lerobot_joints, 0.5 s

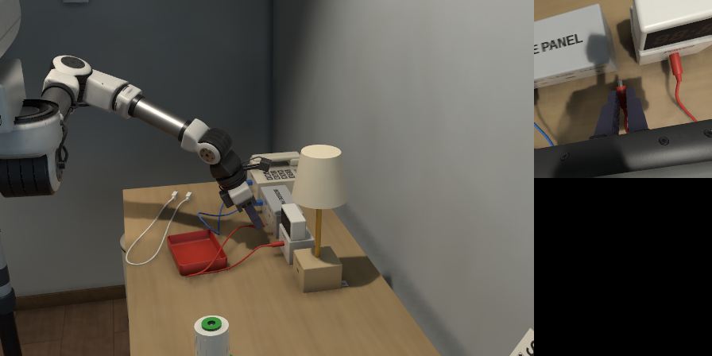R joints -86 103 109 119 105 46 139, 703 217 805, 44 1 -90, 1 -100 0, 11. Torso joints 590. Base. Camera 430 -1141 1494, 20 90 -38, 98 -21 0
{"j1.pos": -86.0, "j2.pos": 103.1, "j3.pos": 108.6, "j4.pos": 118.6, "j5.pos": 105.1, "j6.pos": 46.4, "j7.pos": 139.3, "grip.pos": 10, "t1.pos": 590.1, "forward.pos": 0.0, "left.pos": 0.0, "turn_left.pos": 0.0}

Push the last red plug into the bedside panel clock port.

{"j1.pos": -85.7, "j2.pos": 101.6, "j3.pos": 110.0, "j4.pos": 112.9, "j5.pos": 102.3, "j6.pos": 44.7, "j7.pos": 145.7, "grip.pos": 5, "t1.pos": 590.1, "forward.pos": 0.0, "left.pos": 0.0, "turn_left.pos": 0.0}
